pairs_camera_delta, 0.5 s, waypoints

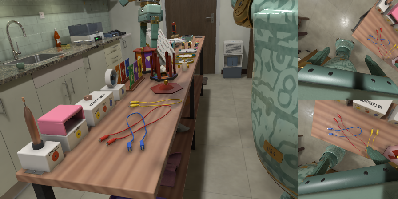R -4 -192 774, -4 97 26, -31 -25 92, 110. L -23 -168 334, 9 92 38, -14 -36 92, 110. Base. Camera 406, -9 -92 -37

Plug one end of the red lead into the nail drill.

R: position x=-61 y=+99 z=+32 rotation rx=-5.5 ry=-13.3 rz=+3.7 | L: position x=+0 y=+0 z=+0 rotation rx=+0.0 ry=+0.0 rz=+0.0 | base forward=+0 left=+0 turn_left=+0.0
